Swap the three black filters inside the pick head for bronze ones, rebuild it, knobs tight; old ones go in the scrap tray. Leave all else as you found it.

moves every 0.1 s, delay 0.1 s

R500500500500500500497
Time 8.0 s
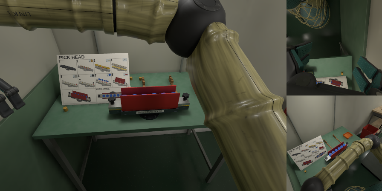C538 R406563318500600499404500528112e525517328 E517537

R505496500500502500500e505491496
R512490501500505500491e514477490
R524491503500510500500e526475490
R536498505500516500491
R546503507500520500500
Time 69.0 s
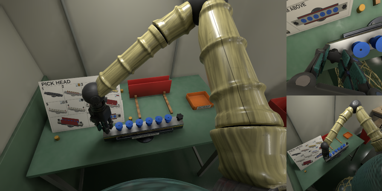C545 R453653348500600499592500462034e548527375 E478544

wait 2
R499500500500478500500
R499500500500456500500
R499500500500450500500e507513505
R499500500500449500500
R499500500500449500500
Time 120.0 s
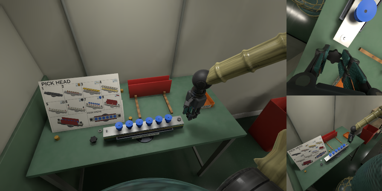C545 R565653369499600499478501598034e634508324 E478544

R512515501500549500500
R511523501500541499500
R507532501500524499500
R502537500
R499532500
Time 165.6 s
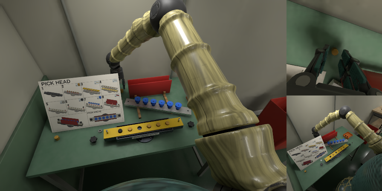C545 R458669446506599509598492519035e519535374 E478544

hold
hold
R501508500499500501500
R502515500497500502500
R502516501497500502500
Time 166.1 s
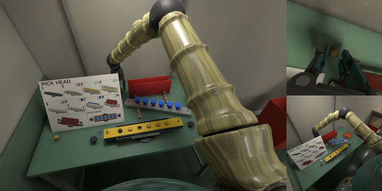C545 R459673446506600508598493519035e520538376 E478544

R501510501
R500506499
R499502499
hold
R501500500500500500465
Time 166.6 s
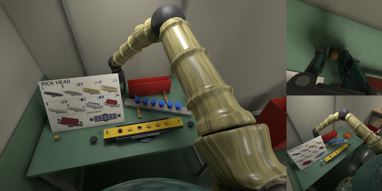C545 R459676447505600507598494519035e521541377 E478544

hold
R500499500
hold
hold
hold
R497486496498500501500
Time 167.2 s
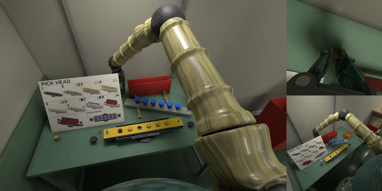C545 R459676447505600506598494519018e521541377 E478544

R494472492496500503500
R493464490496500503500e512480496
R494462490496500503500e511479495
R496458495497500502500e511477493
R499457498e510477492
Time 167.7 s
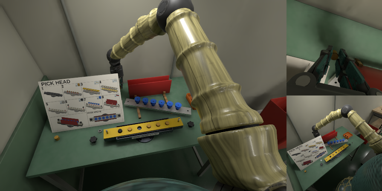C545 R456659443500600501598500519018e527530374 E478544

R501456499e509476491
R503456496e510474490
R510460488
R520467480
R529482472500500499500
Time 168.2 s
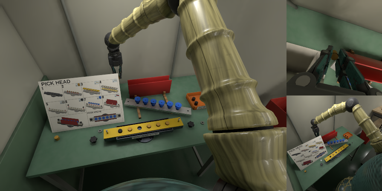C545 R460637439500600500598500519018e536514367 E478544

R534497465500500499500e525471484
R536508463500500499500
R536511462500500499500
R534512460500500499500
R531512458501500499500e512479484
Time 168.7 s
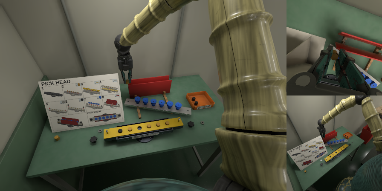C545 R479637420500600502598499519018e550500359 E478544

R527512455e505479483
R522511453500500499500
R517511451500500498500
R513512450
R508512449500500499500e476482481
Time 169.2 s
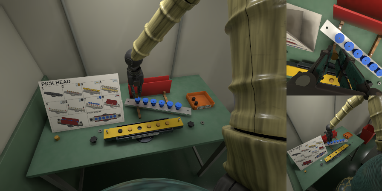C545 R492644394502600503598497519018e548489350 E478544

R505512448501500499500e467481479
R503511447e463484479
R503511448500500499500e459486479
R503513454e457491481
R502515463500500500500e456497484
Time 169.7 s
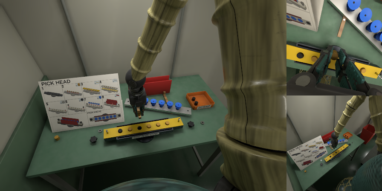C545 R495651365503600505598496519018e526480337 E478544

R500518477e461506492
R500520489e468512500
R501513496e483509503
R501504499e494503501
Re500500501
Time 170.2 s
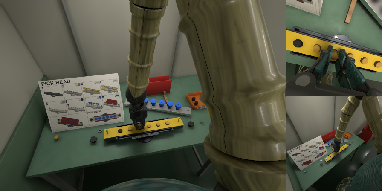C545 R495659356503600505598496519018e512483335 E478544

hold
hold
R499500500500500499500
R500500500
R500501500
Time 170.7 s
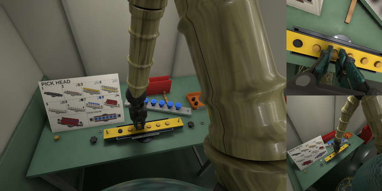C545 R495659356504600505598495519018e511483335 E478544

R500503501500500501500
R500504501
R500504500
R500504499
R500504499
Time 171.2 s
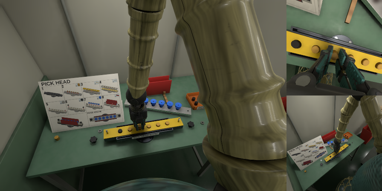C545 R495661357503600505598496519018e509485336 E478544

R500504500
R500504501
R500505500
R500505500
R500504500
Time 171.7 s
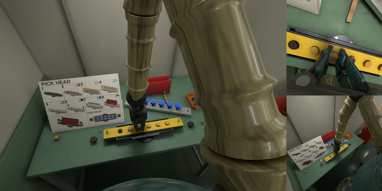C545 R495664357503600505598496519018e506487337 E478544

R499504500
R500504499
R500500500
hold
hold
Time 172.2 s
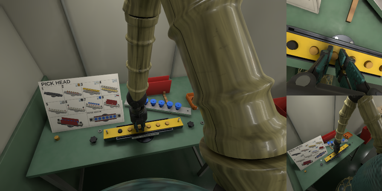C545 R495664357503600505598496519018e506487338 E478544

hold
hold
hold
R499500499500500500518
hold
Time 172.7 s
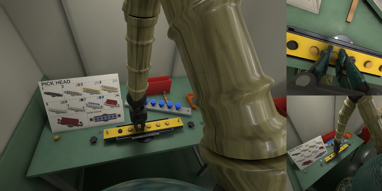C545 R495664357503600505598496519018e506487338 E478544

hold
hold
R499496500
R496484499
R489477498
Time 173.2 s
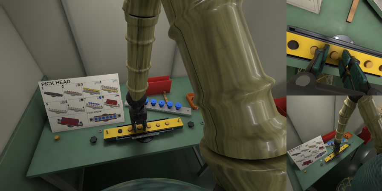C545 R495662356503600505598496519036e510485336 E478544

R477482495499500501500
R466492494497500501500
R458497494497500501500
R458502493497500502500
R465507492498500502500
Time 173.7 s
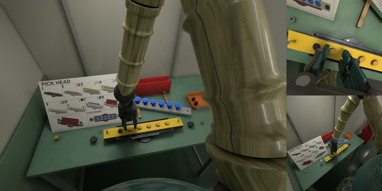C545 R478656354502600502598498519036e513485338 E478544

R475513494
R487517498499500501500
R496517500
R501510500e491506502
R501503499e495501499
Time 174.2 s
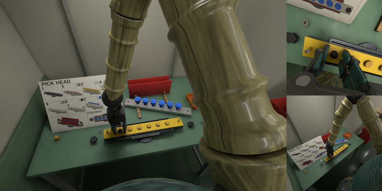C545 R469664352500600499598500519036e505491341 E478544

Re498500499
hold
hold
R500500500500500500464
hold
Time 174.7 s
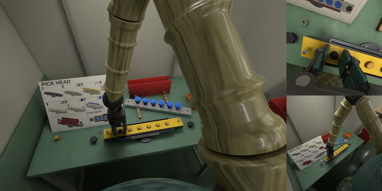C545 R469664352500600500598500519036e504491341 E478544

hold
R500500500
hold
hold
R501484500
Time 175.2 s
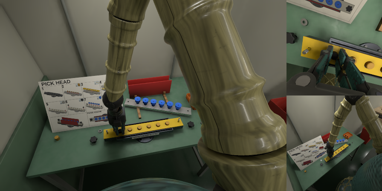C545 R469664352500600500598500519018e504491341 E478544

R503469501500501500500
R515466506500505500500
R528472513500509500500
R537485519499513500500e539488500
R544496522499515500500e531495503
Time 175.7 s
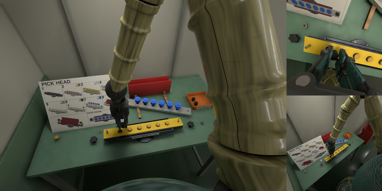C545 R478650356500600500600500509018e525482339 E478544

R547501522500516499500e529498504
R547501522501516499500e528499504
R547501522501516499500e528499504
R548501522500516499500e528500504
R548502523500516499500e528501503
